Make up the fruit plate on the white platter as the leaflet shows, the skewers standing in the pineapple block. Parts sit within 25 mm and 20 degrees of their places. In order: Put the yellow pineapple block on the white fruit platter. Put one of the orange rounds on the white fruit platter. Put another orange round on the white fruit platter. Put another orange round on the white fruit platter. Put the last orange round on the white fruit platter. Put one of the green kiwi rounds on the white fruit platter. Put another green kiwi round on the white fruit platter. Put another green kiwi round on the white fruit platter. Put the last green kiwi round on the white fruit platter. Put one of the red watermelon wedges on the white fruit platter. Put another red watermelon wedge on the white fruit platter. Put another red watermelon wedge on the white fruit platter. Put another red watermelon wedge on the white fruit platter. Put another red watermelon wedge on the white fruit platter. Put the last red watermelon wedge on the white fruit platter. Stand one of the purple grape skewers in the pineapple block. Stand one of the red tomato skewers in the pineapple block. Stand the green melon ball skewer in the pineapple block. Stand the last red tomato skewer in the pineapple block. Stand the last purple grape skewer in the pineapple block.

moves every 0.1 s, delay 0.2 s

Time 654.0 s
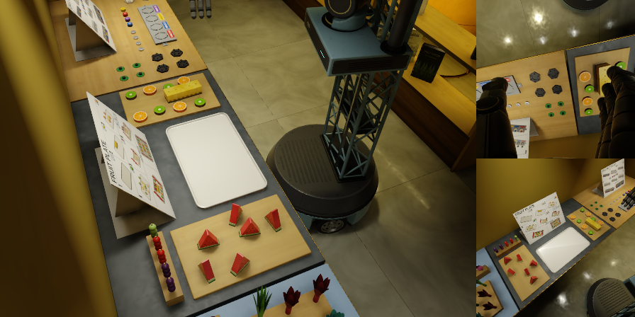C549 R462706646500600500513500401152t500408676i530590678m500590678r470590678e554567637

hold
B495500505
B483500517
B468499533
R503498499 B455498546
R501499498 B448498553
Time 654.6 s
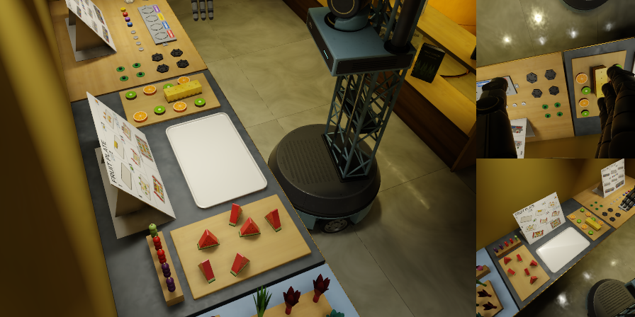C549 R465706641500600500517500401152t500408676i530590678m500590678r470590678e556567636

B448497553
B453498549
B463499536
B478499521
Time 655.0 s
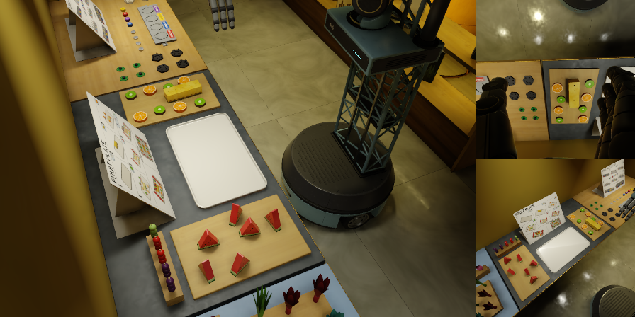C549 R484706621500600500532500405152t500408676i530590678m500590678r470590678e573567631

R499501501 B494500510
R498501501 B509500510
B522500522
R499500498 B533501535
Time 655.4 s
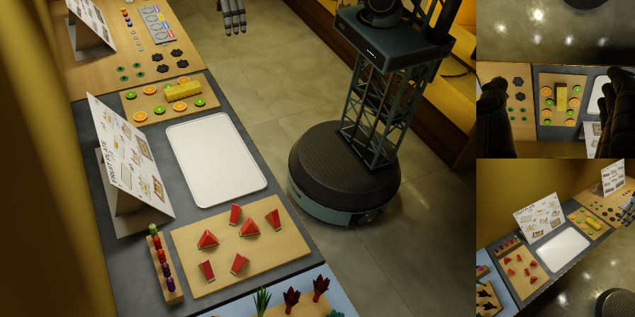C549 R490706614500600500538500407152t500408676i530590678m500590678r470590678e582567629

R499501497 B544502546
B553502554
R499501499 B559503560
B563504565
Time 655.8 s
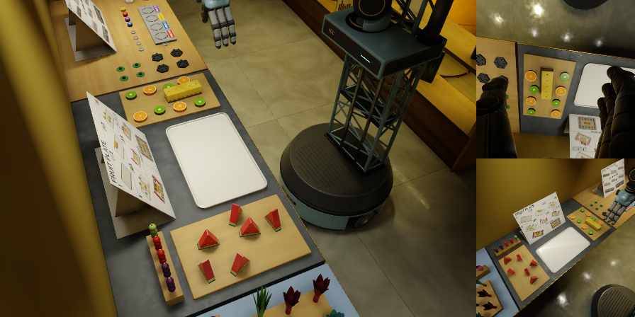C549 R477706589500600500548500412152t500408676i530590678m500590678r470590678e569567617

B565504566
B564504565
B562503563
R501499500 B557503557
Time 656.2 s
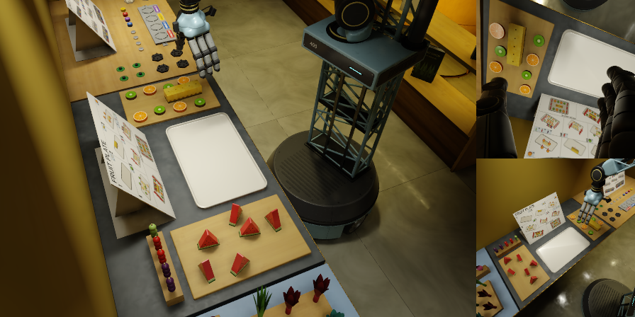C549 R461706543500600500564500423152t500408676i530590678m500590678r470590678e546567589

B549502550
B539502540
B528501529
B517501517
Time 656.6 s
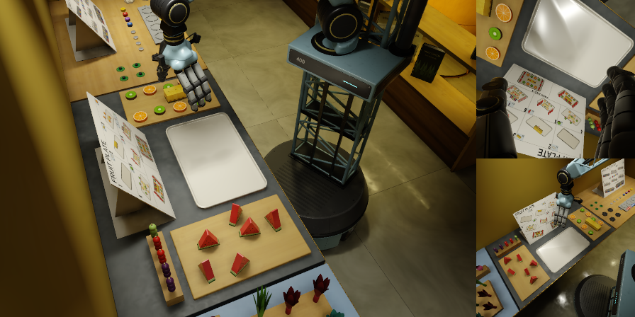C549 R455706502500600500576500435152t500408676i530590678m500590678r470590678e530567560

R500499503
hold
hold
hold
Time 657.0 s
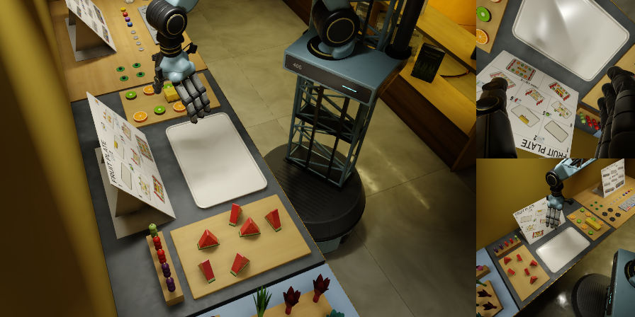C549 R454706492500600500579500438152t500408676i530590678m500590678r470590678e526567550

R498507511500501500500t500501500i500499500m500499500r500499500
R497513526500503500500t500504500i500496500m500496500r500496500
R495520541500505500500t500508500i500492500m500492500r500492500
R495526549500506500500t500510500i500490500m500490500r500490500
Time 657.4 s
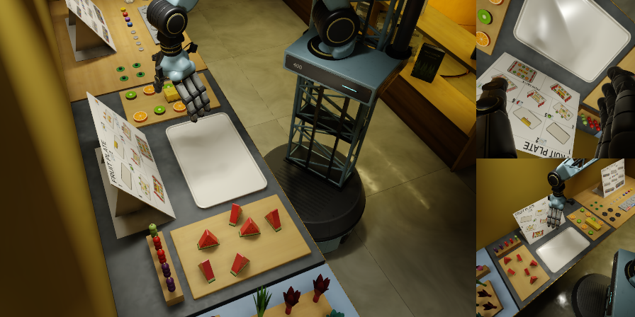C549 R454708495500600500578500437152t500408676i530590678m500590678r470590678e526567550

R494529554500507500500t500510500i500490500m500490500r500490500
R493529556500508500500t500509499i500490499m500490499r500490499
R494529556500509500500t500507499i500489499m500489499r500489499
R494530556500510500500t500506500i500489500m500489500r500489500
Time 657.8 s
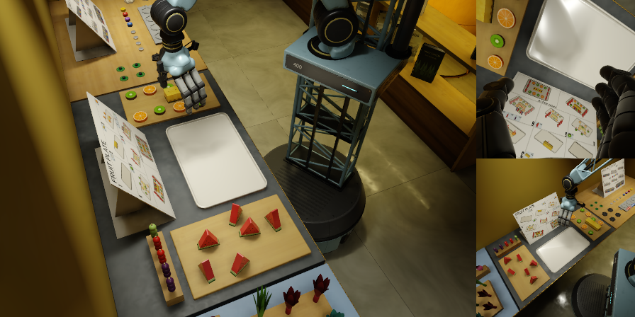C549 R452719517500600500571500430135t500419677i530577679m500577679r470577679e523568556

R494530556501510500500t500506500i500490500m500490500r500490500
R494530556501509500500t500507500i500489500m500489500r500489500
R494529555500509501500t500508500i500489500m500489500r500489500
R494529555500509501500t500509499i500488500m500488500r500488500
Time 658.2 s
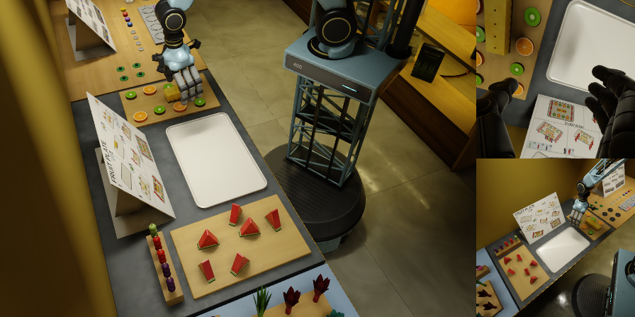C549 R449732542501600500561500420115t500427676i530565678m500565678r470565678e517572565

R493530555501509500500t500509499i500488500m500488500r500488500
R493531555501508500500t500510500i500495500m500495500r500495500
R494532552501507501500t500510500i500495500m500495500r500495500
R496532546500506501500t500511500
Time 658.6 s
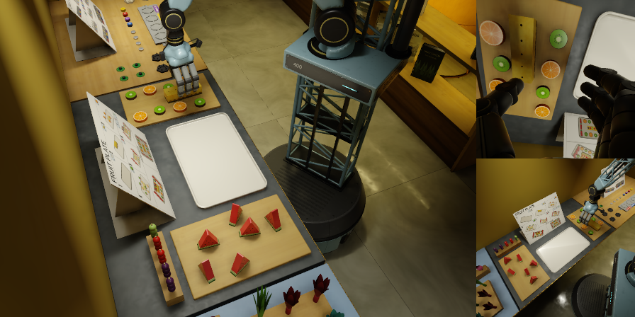C549 R446745566501600500549499413091t500436676i530551678m500551678r470551678e509578575

R497527532t500510500
R497520520501502500500t500506500i500495500m500495500r500495500
R499510508t500501500i500499500m500499500r500499500
R500503501t500502500
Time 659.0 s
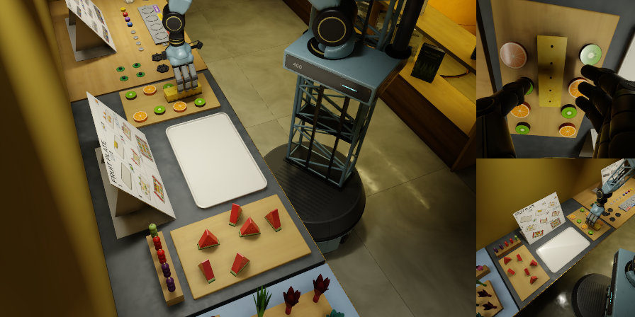C549 R444758583501600499543499410078t500447676i530548678m500548678r470548678e501587586

Rt500502500
hold
hold
hold
R499510500t500503500i500496500m500496500r500496500
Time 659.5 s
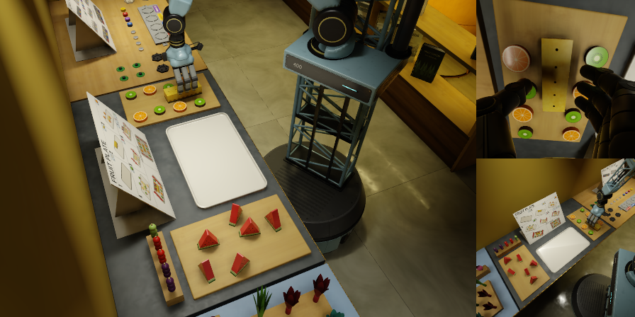C549 R444760585500600500542500409074t500449676i530547678m500547678r470547678e499589586

R498521499500500501500t500505500i500495500m500495500r500495500
R498523499
R499517499t500505500i500495500m500495500r500495500
R501509499t500505500i500495500m500495500r500495500
